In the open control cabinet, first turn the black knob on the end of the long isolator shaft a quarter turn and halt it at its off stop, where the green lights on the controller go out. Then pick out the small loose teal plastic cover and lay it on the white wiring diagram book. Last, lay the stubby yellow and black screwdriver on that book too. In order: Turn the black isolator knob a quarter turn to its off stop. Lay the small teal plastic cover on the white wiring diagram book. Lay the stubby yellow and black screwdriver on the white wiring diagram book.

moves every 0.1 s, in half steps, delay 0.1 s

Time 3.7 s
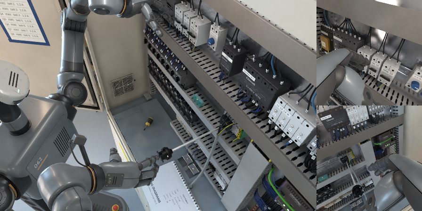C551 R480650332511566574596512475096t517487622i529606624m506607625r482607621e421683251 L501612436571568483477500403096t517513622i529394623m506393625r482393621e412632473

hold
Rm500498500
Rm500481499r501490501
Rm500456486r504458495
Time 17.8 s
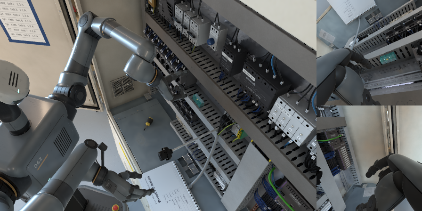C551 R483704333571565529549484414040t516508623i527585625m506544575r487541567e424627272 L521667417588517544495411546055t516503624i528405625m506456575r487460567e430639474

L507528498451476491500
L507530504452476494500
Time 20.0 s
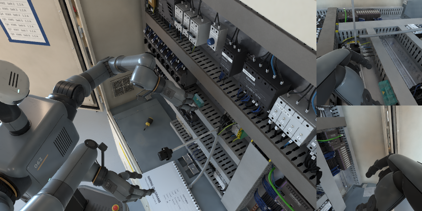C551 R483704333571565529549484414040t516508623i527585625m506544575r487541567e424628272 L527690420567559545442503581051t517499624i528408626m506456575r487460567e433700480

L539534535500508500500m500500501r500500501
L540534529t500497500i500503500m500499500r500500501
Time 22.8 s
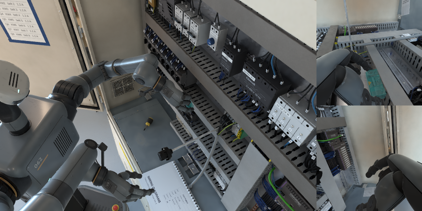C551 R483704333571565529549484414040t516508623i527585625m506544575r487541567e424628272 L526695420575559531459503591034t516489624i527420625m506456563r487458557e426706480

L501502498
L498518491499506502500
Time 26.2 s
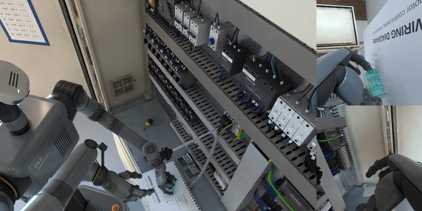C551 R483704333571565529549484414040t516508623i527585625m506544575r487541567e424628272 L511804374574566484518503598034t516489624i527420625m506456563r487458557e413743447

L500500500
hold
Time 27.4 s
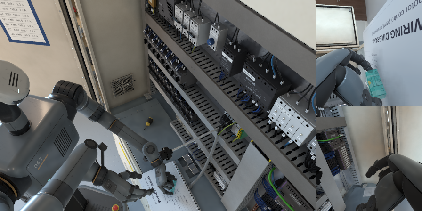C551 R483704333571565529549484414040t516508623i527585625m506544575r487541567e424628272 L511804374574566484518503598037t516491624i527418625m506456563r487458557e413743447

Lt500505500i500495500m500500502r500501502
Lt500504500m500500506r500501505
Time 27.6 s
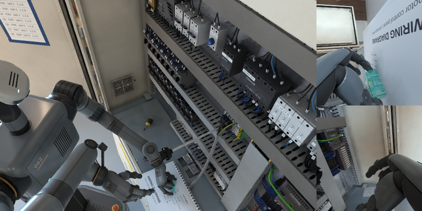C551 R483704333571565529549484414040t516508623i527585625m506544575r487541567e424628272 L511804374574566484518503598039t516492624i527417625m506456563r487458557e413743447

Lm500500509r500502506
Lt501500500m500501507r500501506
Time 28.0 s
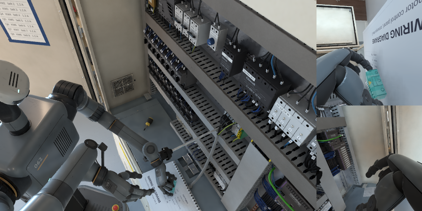C551 R483704333571565529549484414040t516508623i527585625m506544575r487541567e424628272 L511803374574565484519503598044t517495624i527413625m506457572r487460565e413742447

L485470511504504499500t500502500r500500502
L478460523512510501500i500499500
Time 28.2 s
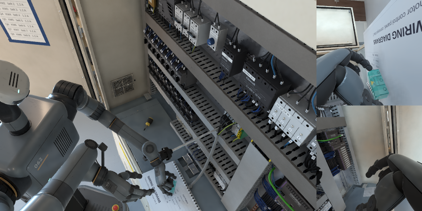C551 R483704333571565529549484414040t516508623i527585625m506544575r487541567e424628272 L510800375574565484520501598047t516497624i527411625m506457574r487460566e413741451

L474460535523516500500
L473468547533524500500
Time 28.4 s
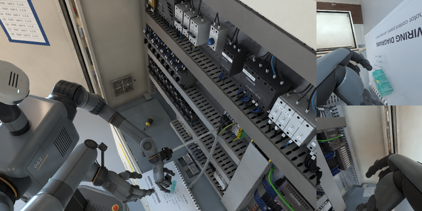C551 R483704333571565529549484414040t516508623i527585625m506544575r487541567e424628272 L507797378573566485524496597047t516497624i527411625m506457574r487460566e414738455

L474478553541528502500
L477486556545528503500
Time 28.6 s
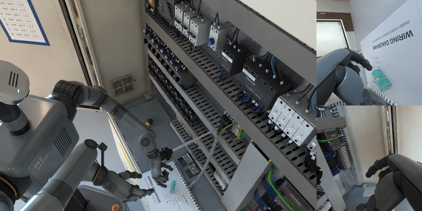C551 R483704333571565529549484415040t516508623i527585625m506544575r487541567e424628272 L504793385572569488535479591047t516497624i527410625m506457574r487460566e419728466

L479492559547526504500
L478496560548526504500
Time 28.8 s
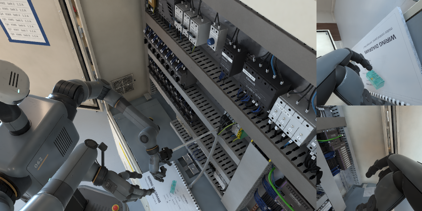C551 R483704333571565529549484414040t516508623i527585625m506544575r487541567e424628272 L501792391570571493544464583047t516497624i527410625m506457574r487460566e423722471

L479500559548526506500t501497500i500503500
L479502559547526508500i500504500
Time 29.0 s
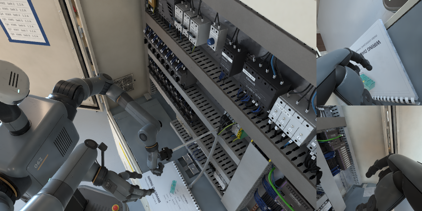C551 R483704333571565529549484414040t516508623i527585625m506544575r487541567e424628272 L499792398568573500552452571047t517497624i527411625m506457574r487460566e426717473

L479502559547526508500t500493500i499508500m500500498r500500498
L478502560547524508500t500497500i500502500m500500501r500500501
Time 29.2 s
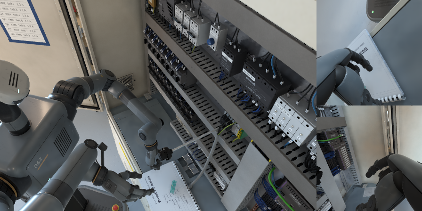C551 R483704333571565529549484414040t516508623i527585625m506544575r487541567e424628272 L497792405567574506559442556042t517494624i527415625m506457574r487460566e430713475

L475502564547524510500t500496500i500504500m500499500r500499500
L475502566546524512500t500501500i500498500m500500502r500500501
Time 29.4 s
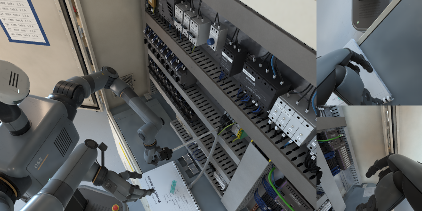C551 R483704333571565529549484414040t516508623i527585625m506544575r487541567e424628272 L494792412565575513566436539039t517492624i527416625m506457574r487460566e432710476

L475502566546524512500t500501500i500499500
L472502569546526514500
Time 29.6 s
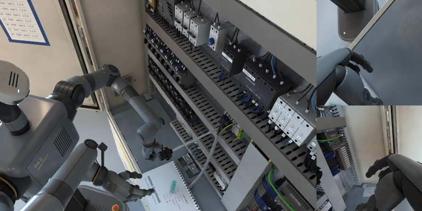C551 R483704333571565529549484414040t516508623i527585625m506544575r487541567e424628272 L492792417564575518570434527039t517492624i527416625m506456575r487459566e434709476

L469502573545526516500
L468502576543526517500
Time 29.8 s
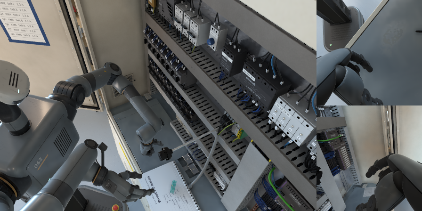C551 R483704333571565529549484414040t516508623i527585625m506544575r487541567e424628272 L488792427562574526576435504040t517493624i527415625m506457575r487460567e436705477

L467500578543526517500
L464500582542526521500
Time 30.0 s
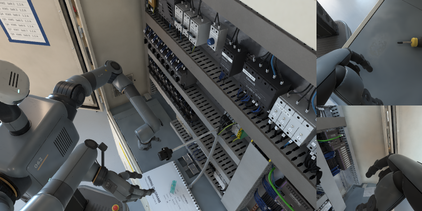C551 R483704333571565529549484414040t516508623i527585625m506544575r487541567e424628272 L484792436560573532580441486040t517493624i527415625m506457575r487460567e437703477

L464500584542526523500
L462498589539528525500
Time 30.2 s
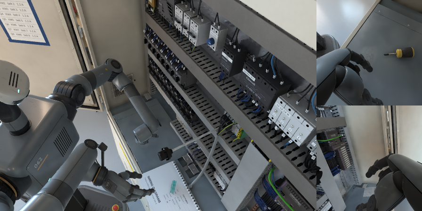C551 R483704333571565529549484414040t516508623i527585625m506544575r487541567e424628272 L481792443557573536582449474040t517493624i527415625m506457575r487460567e437702478

L463498588536528528500
L466502582534526529500
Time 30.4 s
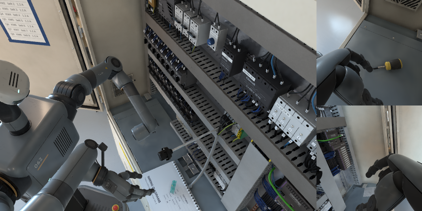C551 R483704333571565529549484414040t516508623i527585625m506544575r487541567e424628272 L476792456554573542582465455040t517493624i527415625m506457575r487460567e437698479

L471506573532526527500
L480510555529524522500
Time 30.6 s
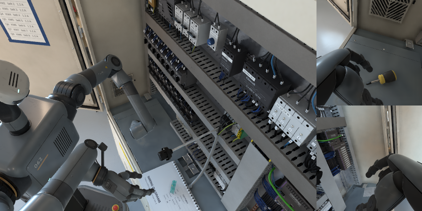C551 R483704333571565529549484415040t516508623i527585625m506544575r487541567e424628272 L473792464550574545580480444040t517493624i527415625m506457575r487460567e437697479

L489512536523520516500
L493512519518514511500
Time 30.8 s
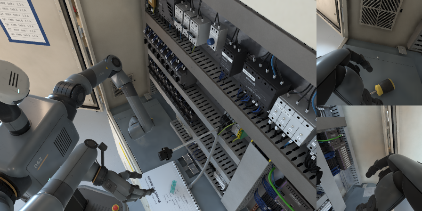C551 R483704333571565529549484414040t516508623i527585625m506544575r487541567e424628272 L471793468549573548577490436040t517493624i527415625m506457575r487460567e437698479

L498510506513510505500
L500506500
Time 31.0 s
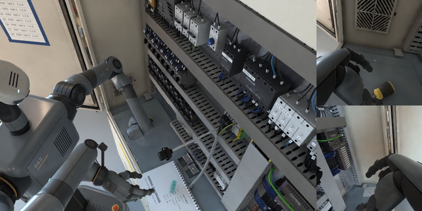C551 R483704333571565529549484414040t516508623i527585625m506544575r487541567e424628272 L471794469549572550575495434040t517493624i527415625m506457575r487460567e437699479

hold
hold
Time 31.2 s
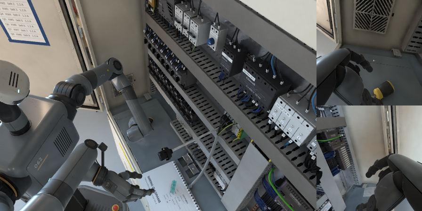C551 R483704333571565529549484414040t516508623i527585625m506544575r487541567e424628272 L471795469549571550574496433040t517493624i527415625m506457575r487460567e438700478

hold
L502500501t500501500i500501500
L504504507499498502500
L511510513499496502500t500494500i499507500m500500499r500500499
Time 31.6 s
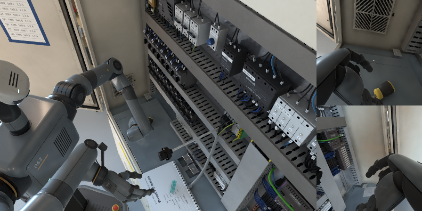C551 R483704333571565529549484414040t516508623i527585625m506544575r487541567e424628272 L471795469549571550574496433040t517493624i527415625m506457575r487460567e438700478

L519522523498496501500t500499500i500502500r500500501
L525534529498496501500t500497500i500505500r500500501
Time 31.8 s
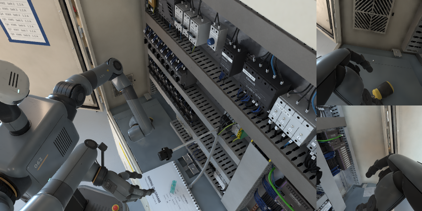C551 R483704333571565529549484414040t516508623i527585625m506544575r487541567e424628272 L473796471548572551575497434037t517491624i527419625m506457575r487460566e438701477

L527538530t500497500r500500501
L524538527500498500500t500497500
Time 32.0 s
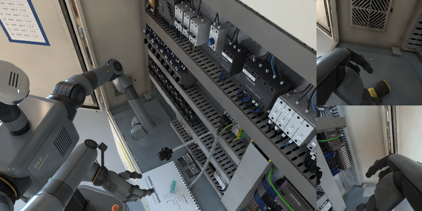C551 R483704333571565529549484415040t516508623i527585625m506544575r487541567e424628272 L475800475547572551576497435035t517490624i527420625m506457574r487460567e439703476

L517528521t500497500
L513520514t500495500i500503500
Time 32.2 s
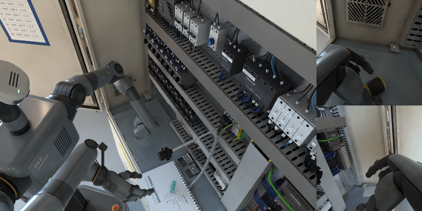C551 R483704333571565529549484415040t516508623i527585625m506544575r487541567e424628272 L478804478546572551577497436032t517488624i526422625m506457574r487460567e439706475

L506510508t500490500i499508500
Lt500489500i499512500m500499502
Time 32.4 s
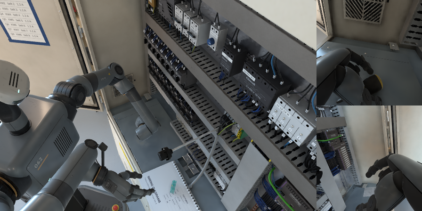C551 R483704333571565529549484414040t516508623i527585625m506544575r487541567e424628272 L479806479546572552577497436029t517485624i526423625m506457573r487460567e439706475

Lt500489500i499512500
Lt500499500i500504500m500500502
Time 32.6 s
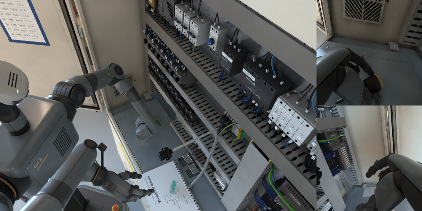C551 R482704333571565529549484414040t516508623i527585625m506544575r487541567e424628272 L479806479546572551577496436020t517480624i526430625m506456573r487460567e439706475

Lt501490498i499510497m500500501r500500498
Lt502481495i498519493m500500497r500500497
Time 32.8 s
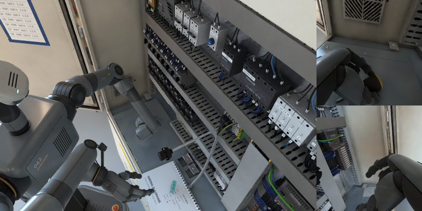C551 R482704333571565529549484414040t516508623i527585625m506544575r487541567e424628272 L479806479546572551577497436020t517480624i526431626m506456573r487460567e439706475

Lt503475493i498524491
Lt503475493m500500497r500500497
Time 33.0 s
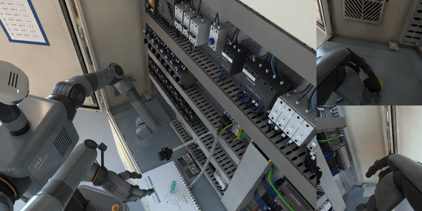C551 R482704333571565529549484414040t516508623i527585625m506544575r487541567e424628272 L479806479546572551577496436018t516479623i525432625m506456571r487460565e439706475

Lt503473492i498525491m500500497r500500497
Lm500500497r500500497
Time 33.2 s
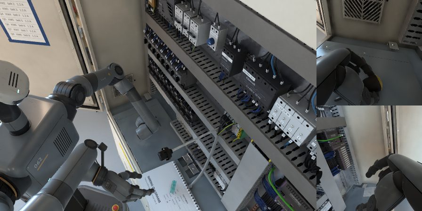C551 R483704333571565529549484414040t516508623i527585625m506544575r487541567e424628272 L479806479546572551577496436017t516478623i525432625m506456569r487460563e439706475

Lm500500497r500500497
Li498526490m500500497r500500497
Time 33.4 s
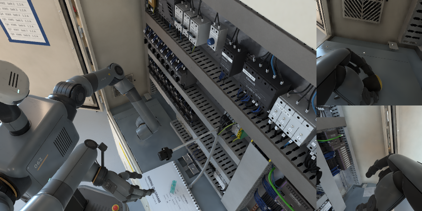C551 R483704333571565529549484414040t516508623i527585625m506544575r487541567e424628272 L479806479547572551577496436017t515477623i525432625m506456567r487460561e439706475

L498500499
L501486496t505475493m500500497r500499497
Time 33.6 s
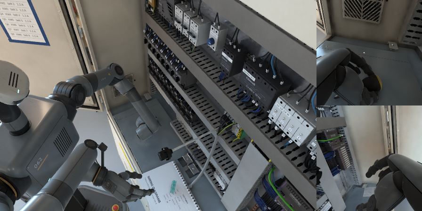C551 R483704333571565529549484414040t516508623i527585625m506544575r487541567e424628272 L479806479547572551577496436017t515477623i525432625m506456566r487460560e439706475

L503470490
L511462474498502499500t506482496i498520494m500499498
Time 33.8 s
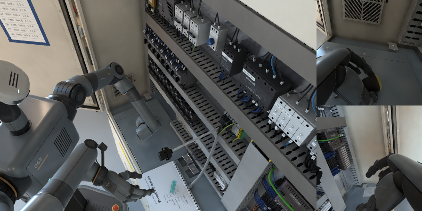C551 R483704333571565529549484414040t516508623i527585625m506544575r487541567e424628272 L480803478546572551576496436016t514476623i525432625m506456564r487459558e439704476

L518464455t506490498i499513496r500499499
L529476429497504497500t506487498i498515496
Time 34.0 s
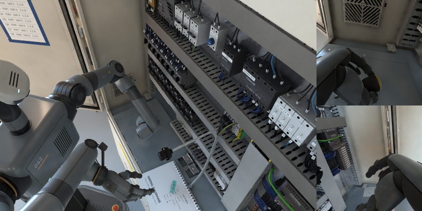C551 R483704333571565529549484415040t516508623i527585625m506544575r487541567e424628272 L481800475547573550576496435017t514477623i525431625m506455563r487459557e440703476

L536488410497508497500t505484496i498518494r500499499
L537498398495514497500t504480495i498521493e543526460
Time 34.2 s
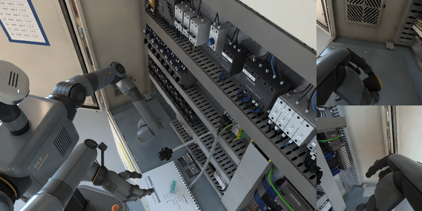C551 R483704333571565529549484414040t516508623i527585625m506544575r487541567e424628272 L485798464549573548574494433018t516478623i525431625m506455563r487458557e443706473

L536504392494518498500t504478494i498523492e562512450
L532504391494522498500t505475493i498525490e566508443
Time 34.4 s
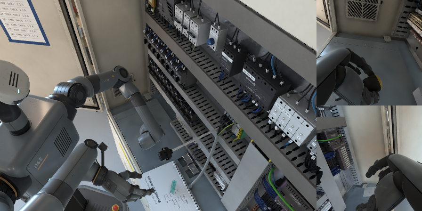C551 R483704333571565529549484414040t516508623i527585625m506544575r487541567e424628272 L489799452553574543570492429018t516477623i525432625m506455563r486458556e450707467

L529502388494526498500t505474493i498526490e568502437
L523498386496528499500e565498434
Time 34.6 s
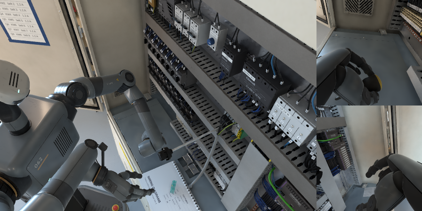C551 R483704333571565529549484414040t516508623i527585625m506544575r487541567e424628272 L493799440557574536562490423017t516477623i525432625m506455563r486458556e457708461

L519492387499532498500e567490426
L514490388501536498500e567484418
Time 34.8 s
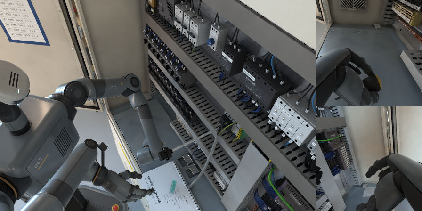C551 R483704333571565529549484414040t516508623i527585625m506544575r487541567e424628272 L495799430560574531556489418017t515477623i525432625m506455563r486458556e460708457

L513488388502540501500e559482414
L510488389504542501500e556478405
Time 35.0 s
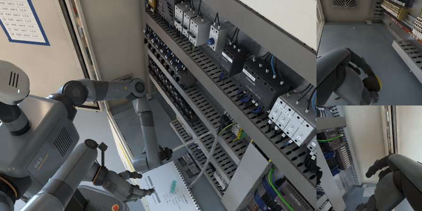C551 R483704333571565529549484414040t516508623i527585625m506544575r487541567e424628272 L497797414565574520540489409017t515477623i525432625m506455563r486458556e471705443

L505490394506542500500e547478399
L502500403508540500500e531490403
